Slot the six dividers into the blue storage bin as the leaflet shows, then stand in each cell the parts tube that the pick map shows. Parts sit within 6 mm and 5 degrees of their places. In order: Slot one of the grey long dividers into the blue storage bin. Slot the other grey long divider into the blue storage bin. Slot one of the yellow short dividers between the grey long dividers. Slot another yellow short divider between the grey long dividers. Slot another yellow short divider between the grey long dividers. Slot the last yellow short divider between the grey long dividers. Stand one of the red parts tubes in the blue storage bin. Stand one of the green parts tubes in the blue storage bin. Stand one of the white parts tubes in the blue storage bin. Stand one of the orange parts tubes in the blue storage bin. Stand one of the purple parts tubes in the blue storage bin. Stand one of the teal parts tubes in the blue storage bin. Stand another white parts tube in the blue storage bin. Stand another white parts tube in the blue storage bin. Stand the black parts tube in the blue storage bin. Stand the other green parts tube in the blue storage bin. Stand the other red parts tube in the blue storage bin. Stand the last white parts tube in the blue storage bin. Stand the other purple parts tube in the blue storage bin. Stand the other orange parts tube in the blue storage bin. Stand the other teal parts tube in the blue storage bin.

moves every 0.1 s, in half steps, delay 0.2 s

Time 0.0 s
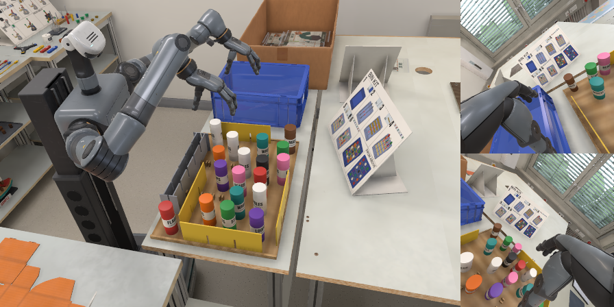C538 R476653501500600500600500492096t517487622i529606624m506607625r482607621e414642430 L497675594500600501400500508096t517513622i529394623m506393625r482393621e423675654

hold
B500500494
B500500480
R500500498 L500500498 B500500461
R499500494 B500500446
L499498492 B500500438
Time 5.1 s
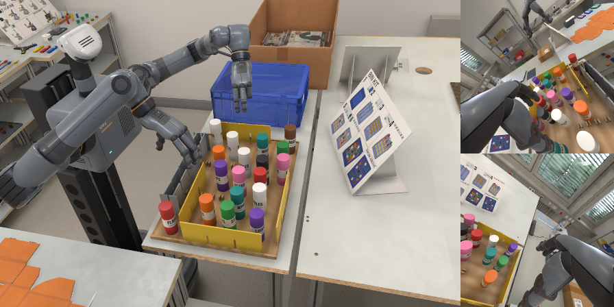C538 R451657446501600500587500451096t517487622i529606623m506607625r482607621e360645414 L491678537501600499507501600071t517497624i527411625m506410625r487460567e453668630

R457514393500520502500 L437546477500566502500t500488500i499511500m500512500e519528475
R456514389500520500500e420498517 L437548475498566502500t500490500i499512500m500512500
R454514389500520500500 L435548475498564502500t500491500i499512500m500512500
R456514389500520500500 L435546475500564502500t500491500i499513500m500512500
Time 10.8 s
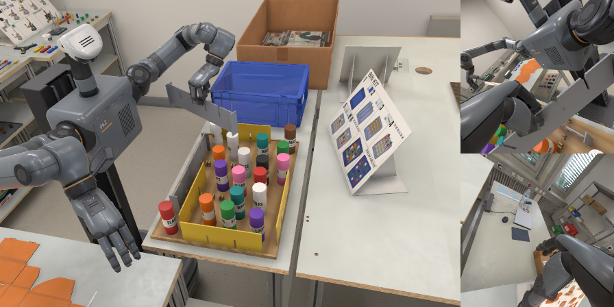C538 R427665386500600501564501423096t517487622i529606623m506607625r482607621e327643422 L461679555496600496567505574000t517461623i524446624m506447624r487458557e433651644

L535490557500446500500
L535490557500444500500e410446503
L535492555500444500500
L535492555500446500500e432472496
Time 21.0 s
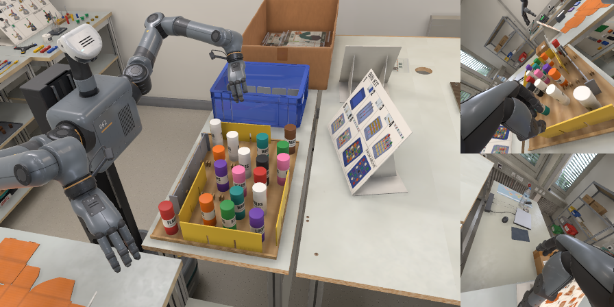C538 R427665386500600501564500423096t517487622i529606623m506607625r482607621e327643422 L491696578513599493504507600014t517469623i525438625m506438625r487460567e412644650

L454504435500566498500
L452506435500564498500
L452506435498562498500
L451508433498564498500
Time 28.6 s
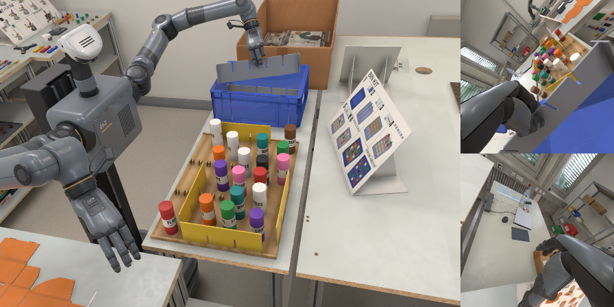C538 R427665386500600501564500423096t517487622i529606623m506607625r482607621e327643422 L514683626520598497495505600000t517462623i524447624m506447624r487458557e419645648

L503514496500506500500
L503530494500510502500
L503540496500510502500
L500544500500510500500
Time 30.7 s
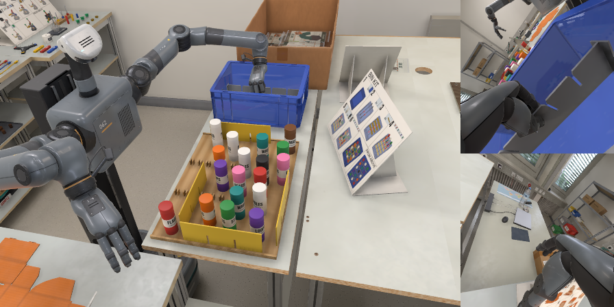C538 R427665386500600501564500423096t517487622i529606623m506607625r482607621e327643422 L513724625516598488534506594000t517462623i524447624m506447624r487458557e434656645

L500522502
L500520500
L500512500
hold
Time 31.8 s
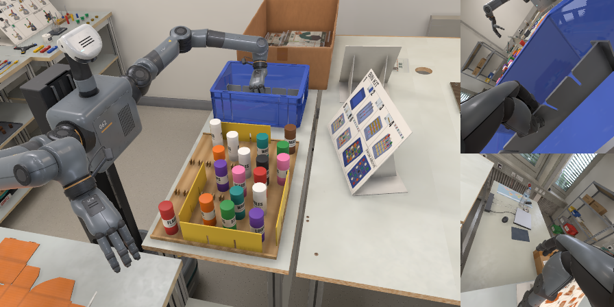C538 R426665386500600501564500423096t517487622i529606623m506607625r482607621e327643422 L513729625516598488535506594000t517463623i524446625m506447624r486457557e435658645

Lt500502500i500498500m500498500
Lt500506500i501491501m500492500r500500502
Lt500507500i501492500m500492500r500501505
Lt500504500r500502506
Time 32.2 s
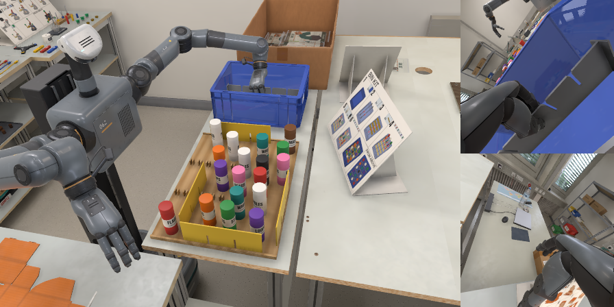C538 R427665386500600501564500423096t517487622i529606623m506607625r482607621e327643422 L513730626516598488535506594005t517465623i524444625m506444624r487458557e435658645

Lr500501506
L500496500m500499500r500500505
L500476500
L500450500r500500502
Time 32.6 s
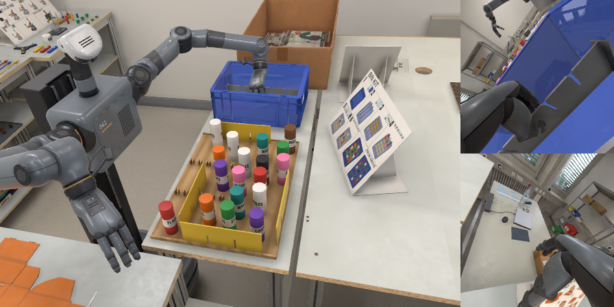C538 R427665386500600501564500423096t517487622i529606623m506607625r482607621e327643422 L513729625516598488534506594017t517470623i525436625m506437624r487460565e435658645

L499418494498498500500
L497398481498496500500
L501396449500488502500
L506410416501480506500
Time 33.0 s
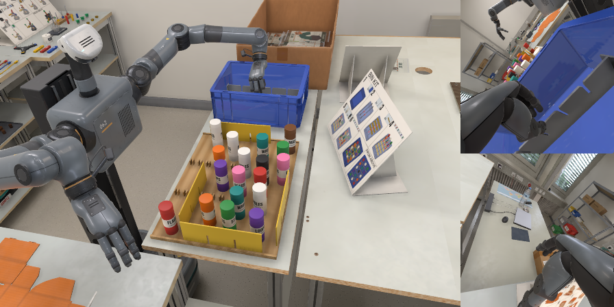C538 R427665386500600501564500423096t517487622i529606623m506607625r482607621e327643422 L513713624516598488533506594017t517470623i525436625m506437624r487460566e432654645

L510432392503472509500
L513452378500464510500
L512466370500460510500
L510476370498458510500
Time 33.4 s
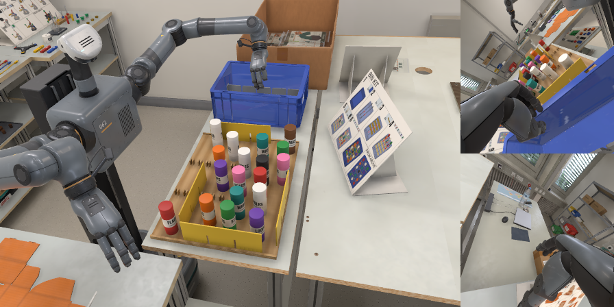C538 R427665386500600501564500423096t517487622i529606623m506607625r482607621e327643422 L515699606514599493516505599017t517470623i525436625m506437624r487460566e430651646

L511486368498458512500e523498486
L513492366498458512500
L515494367496456510500
L515500367494456509500
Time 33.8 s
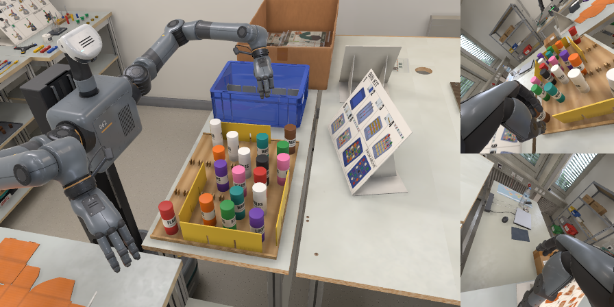C538 R426665386500600501564500423096t517487622i529606623m506607625r482607621e327644422 L517694577507600496485505599017t517470623i525436625m506437624r487460566e433650644

L513504366494456509500
L513506366494458509500
L513508364494458509500
L513508366495456507500e563508430
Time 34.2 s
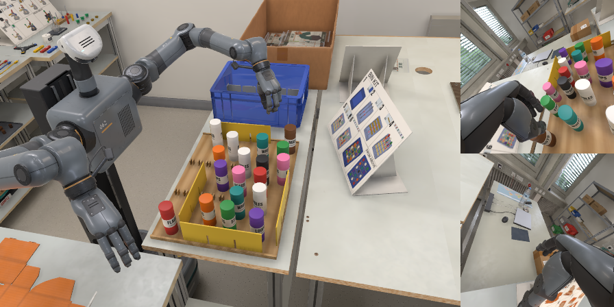C538 R427665386500600501564500423096t517487622i529606623m506607625r482607621e327644422 L519694545501600495450505586017t517470623i525436625m506437624r487460566e447653634

L513512368493456507500e558504423
L513516368491456505500e556506412
L513520368491456505500
L512524370491458505500
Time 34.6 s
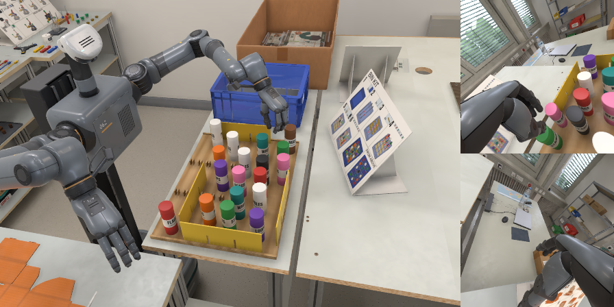C538 R427665386500600501564500423096t517487622i529606623m506607625r482607621e327643422 L521695519497599490427505569017t517470623i525436625m506437624r487460566e457654621

L512532370491458505500
L513540374491460503500
L512554384494468501500e516528383
L509566400494474501500e506530393
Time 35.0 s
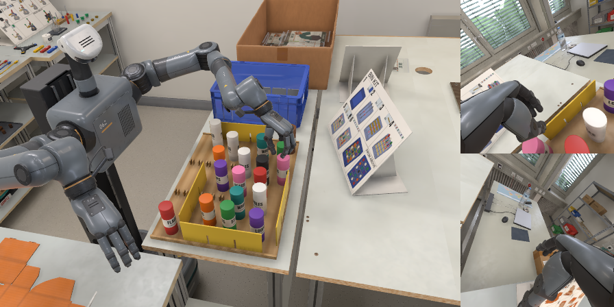C538 R427665386500600501564500423096t517487622i529606623m506607625r482607621e327643422 L524701488497598482408505539017t517470623i525436625m506437624r487460566e468659591

L506564432496482499500
L504556464498490498500
L504540489
R501498504 L502522500
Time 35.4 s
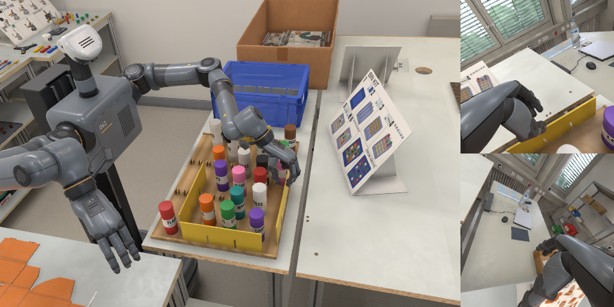C538 R426665386500600501564501423096t517487622i529606623m506607625r482607621e327644422 L525712472499598479404504527017t517470623i525436625m506437624r487460566e469663576

R500498502 L502510502
hold
hold
hold
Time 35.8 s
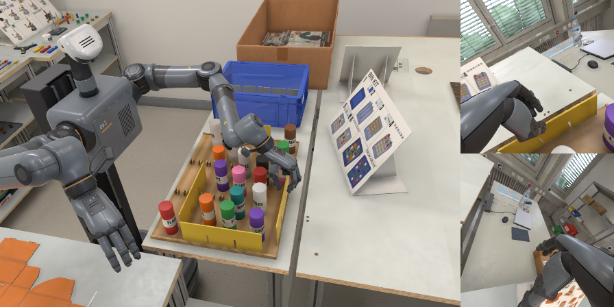C538 R427665386500600501564500423096t517487622i529606623m506607625r482607621e328644422 L525717471500598479404505526017t517470623i525436625m506437624r487460566e469667574

hold
hold
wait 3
L498520502
L496540501500502500500
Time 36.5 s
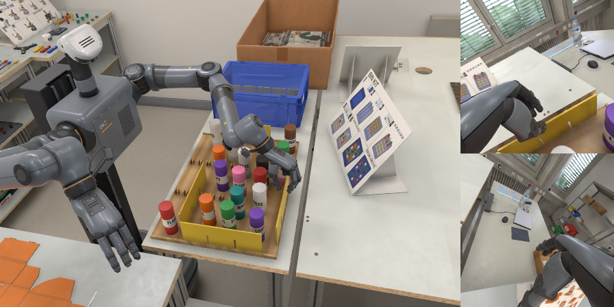C538 R427665386500600501564500423096t517487622i529606623m506607625r482607621e328644422 L525717471500598479404505526017t517470623i525436625m506437624r487460566e469667574

L496548501
L500542500
L502526500
hold
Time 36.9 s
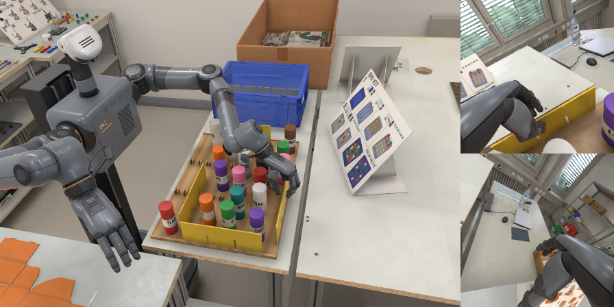C538 R427665386500600501564500423096t517487622i529606623m506607625r482607621e327644422 L525725472499598479404505527017t517470623i525436625m506437624r487460566e469671574

hold
hold
hold
hold
L500498502
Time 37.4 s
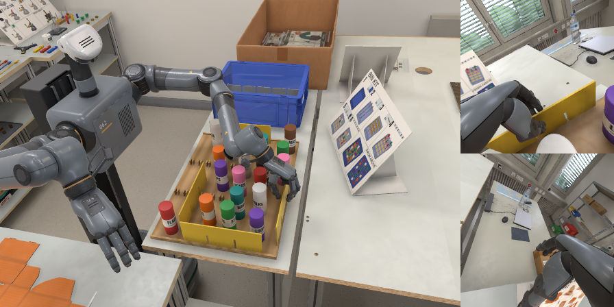C538 R427665386500600501564500423096t517487622i529606623m506607625r482607621e327644422 L525727471499598479404505527017t517470623i525436625m506437624r487460566e469672574

hold
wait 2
Lt500496501i499506500m500505500
hold
Lt500496500i499506500m500505500
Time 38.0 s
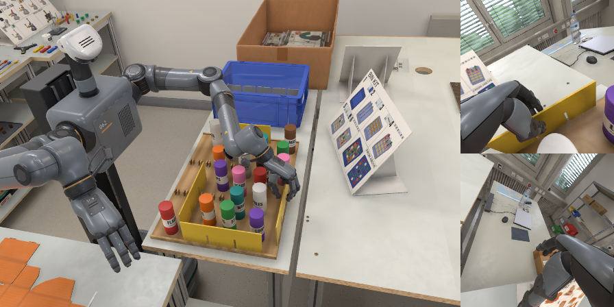C538 R427665386500600501564500423096t517487622i529606623m506607625r482607621e327644422 L525727472499598479404505527016t517470623i525437625m506438624r487460566e469672574

Lt500494500i499506500m500505500
Li499506500m500505500
Lt500495500i500505499m500505500
Lt500498499i500503499m500501500
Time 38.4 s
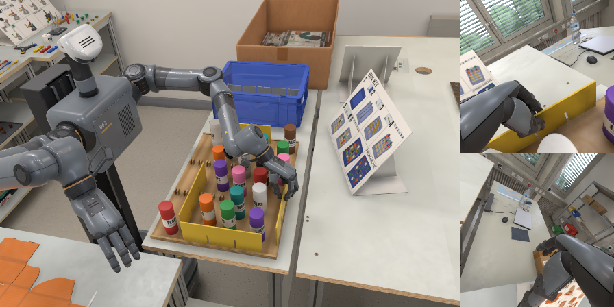C538 R427665386500600501564500423096t517487622i529606623m506607625r482607621e327644422 L525727472499598479404505527003t517464624i524445625m506445625r487460566e469672574

Lt501488496i499506498m500504498r500500499
Lt503478491i499511495m500508495r500500497
Lt504473487i499515493m500511493
L500486500t504474488r500500497
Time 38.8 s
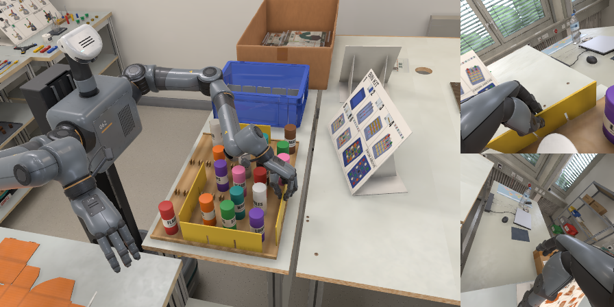C538 R427665386500600501564500423096t517487622i529606623m506607625r482607621e327644422 L525727472499598479404505527000t516462623i524446625m506446624r487460565e469672574

L500462500i499515494m500512494r500500497e502476502
L500430500r500500497e500460500
L498404502r500500497e500454502
Re500500500 L495384503e497448504
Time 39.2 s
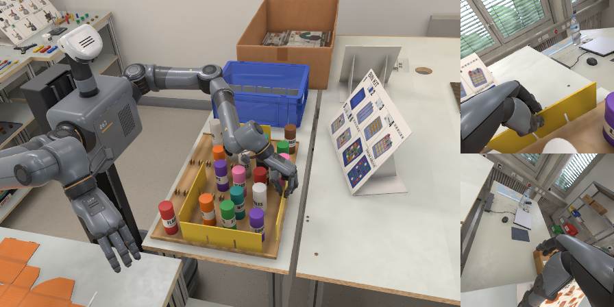C538 R427665386500600501564500423096t517487622i529606623m506607625r482607621e327644422 L525721472499598479404505527000t516461623i524446625m506446624r487460562e469670574

L494378509i499516493r500499497e495446505
L491386529500502502500e496452524
L489396555500504502500e495452552
L484416582r500499499e493462576
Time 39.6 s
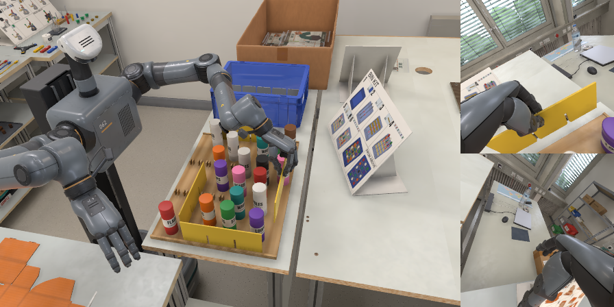C538 R427665386500600501564501423096t517487622i529606623m506607625r482607621e327643422 L524694474499598478404505527000t516461623i524447625m506447624r487459558e468656577

L482436604500504502500e487472597
L480454614502508502500
L478468618502508502500
L477478620502508502500
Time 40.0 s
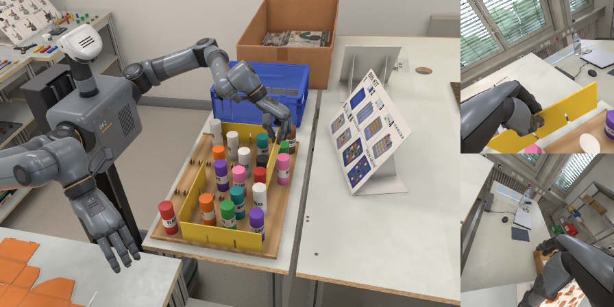C538 R427665386500600501564500423096t517487622i529606623m506607625r482607621e328644422 L521679495498598479405505530000t516461623i524447625m506447624r487458557e465650597

L477486622500508502500
L477492622500508502500e441492606
L477496624502506502500e430488598
L477500624502506500500
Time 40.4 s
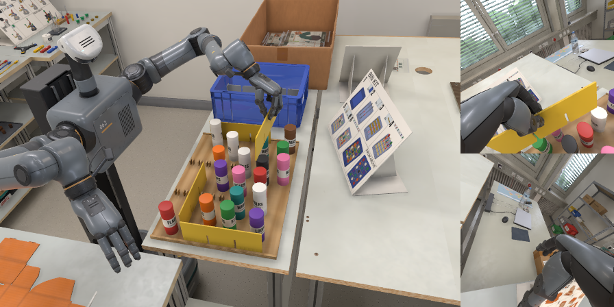C538 R427665386500600501564501423096t517487622i529606623m506607625r482607621e328643422 L516675521497598479407505536000t516461623i524447625m506447624r487458557e455649621

L477502624500508500500
R500500500 L477504622500508502500
L477506624502508502500
L479506624502508502500
